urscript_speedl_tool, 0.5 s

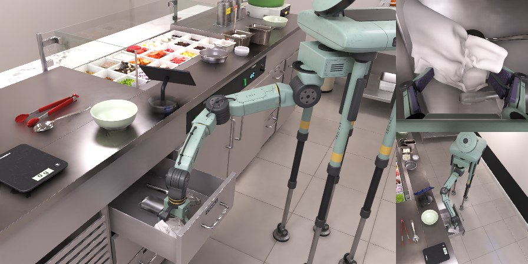R -52 1086 1112, -3 100 2, -85 -4 53, 112. Camera 1634, 2 50 86, 100 -3 0

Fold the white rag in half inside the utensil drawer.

speedl(in_tool([-0.004, -0.005, 0.003, 0.00, 0.00, -0.06]), a=5)
rq_move(15)
